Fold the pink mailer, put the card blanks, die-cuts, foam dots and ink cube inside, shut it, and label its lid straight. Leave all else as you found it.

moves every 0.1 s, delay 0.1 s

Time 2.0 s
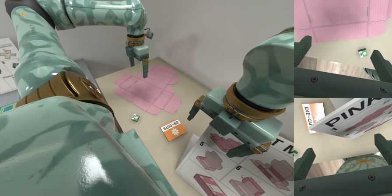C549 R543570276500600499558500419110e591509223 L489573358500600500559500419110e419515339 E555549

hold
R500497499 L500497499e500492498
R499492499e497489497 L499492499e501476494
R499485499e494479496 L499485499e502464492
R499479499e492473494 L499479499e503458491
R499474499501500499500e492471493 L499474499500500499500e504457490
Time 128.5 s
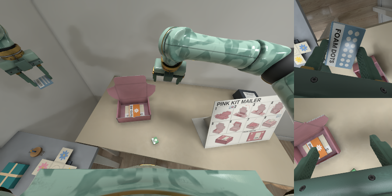C551 R523581339507593537598500482094e590537304 L374582339500600500562499578053e370532266 E500552

B494527543
B495521533
B497514522
B499507511
hold
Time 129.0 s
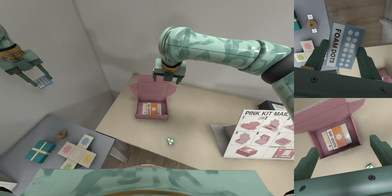C551 R523581339507593537598500482094e591537304 L374582339501600500562499578053e371532267 E500552

hold
hold
hold
R503519484497496500494 L523509500500505500500
R508538469493493500489 L547518501500509500500
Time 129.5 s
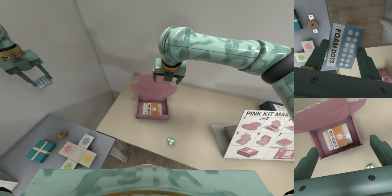C551 R523582339506593537598500483092e590537305 L375582339500600500562500578053e370532266 E500552

R511546462492491500500 L559522501500511500500
R510546462492491499495 L559522501500512500500
R508546461491491499500e514534487 L556523501500512500500
R508545461491491500494 L556523501500511499500
R509545462492491500500 L557522501500511499500
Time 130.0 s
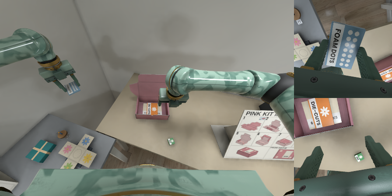C551 R528609316502598521600498501072e599556297 L408596340500600500579500562053e375535276 E500552

R510546462492491499495 L558521501500511499500
R510545462491491499500 L557522502500511500500
R509545462491491500495 L556522502500511500500
R508543463492492500500 L556522502501512499500
R508539466493492500500 L557522501501512499500
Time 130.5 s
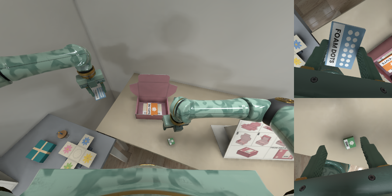C551 R532631298500600508599499516062e604568289 L436607341500600499589501546053e385539288 E500552

R507530474494494500500 L556522501500511500500
R505521482496496500500 L556522502500511500500
R503511490 L556522502501511499500
R501503496500499500497 L556521502501511499500
L556521502501512500500
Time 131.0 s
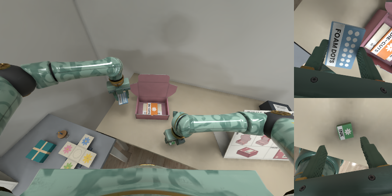C551 R535643288500600500597500525060e606576282 L469620342500600499597500524053e409549304 E500552

L557522503501512500500
L557522503501511499500
L556522503501511499500
L553522502501511500500
L548521502501510500500
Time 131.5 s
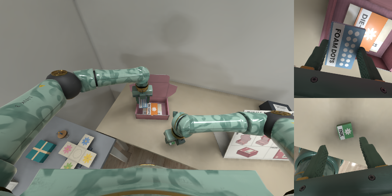C551 R535643288500600501597500525059e606576282 L496631343500600499600500505053e433556308 E500552

R500500500 L534520502501507499500
L519518501
L506510501501501500500
L501503501
hold
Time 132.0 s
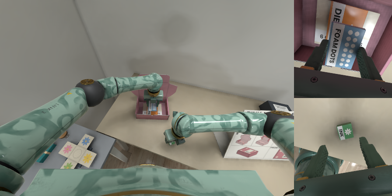C551 R535643288500600500597500525059e606576282 L509640343500600500600500496053e451563305 E500552

hold
hold
hold
R499499500 L498499500
hold
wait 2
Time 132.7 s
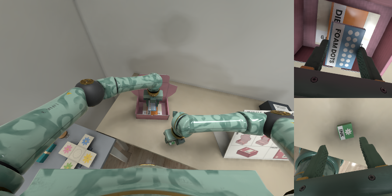C551 R534643288500600500597500525059e606576282 L509640344500600500600500496053e451563305 E500552

L500499502
L500502505
L501513504
L501524501
L501530500
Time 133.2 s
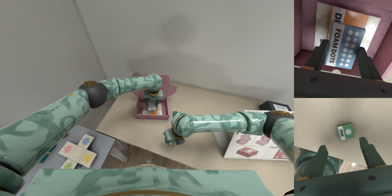C551 R534643288500600501597500525059e606576282 L509643345500600499600500496053e453565304 E500552

L500529500501501499500
L500522500
L500512500
L500505499
L500501499500500500516
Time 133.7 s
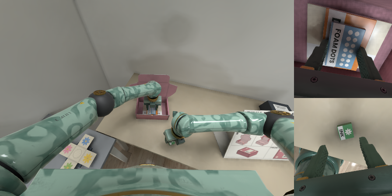C551 R534643288500600501597500525059e606576282 L509655345500600500600500496053e459571300 E500552

hold
hold
hold
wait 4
L501500500
hold
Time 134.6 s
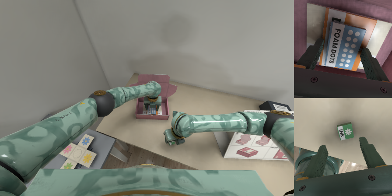C551 R534643288500600500597500525059e606576282 L509655345500600500600500496069e459572300 E500552

hold
hold
L499480499e488487510
L499462498e478477517
L499457493e476476516
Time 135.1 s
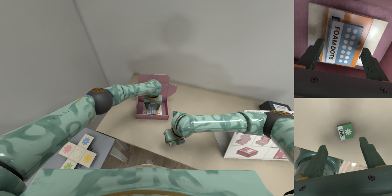C551 R534643288500600500597500525059e606576282 L509649345500600500600500496069e457570301 E500552

L499462488
L499471487
L498481488
L499490492
hold
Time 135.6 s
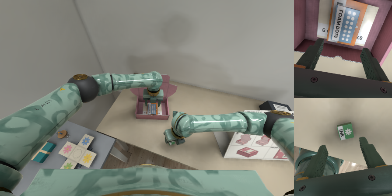C551 R534643288500600501597500525059e606576282 L509634340501600500600499496069e447560307 E500552

hold
L500500499
R500501500
R502508503
R504515506
R504521505
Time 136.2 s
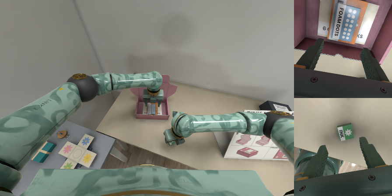C551 R535644288500600500597500525059e606577282 L509634340501600500600499496069e446559307 E500552

R502525501
R500526500
R500523500
R500517499
R500510500
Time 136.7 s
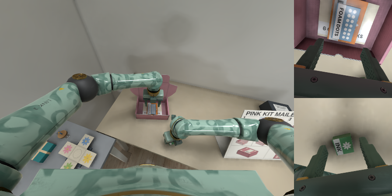C551 R536657290500600500597500525059e605582279 L509634340501600500600499496069e446559307 E500552

hold
R500501500500500500500
hold
R500500499500500500467
hold
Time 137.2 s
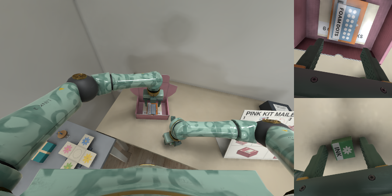C551 R536660290500600500597500525055e604583278 L509634340501600500600499496069e446559307 E500552

hold
R500499500
hold
R500499500500500500493
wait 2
R500480500
R500462499
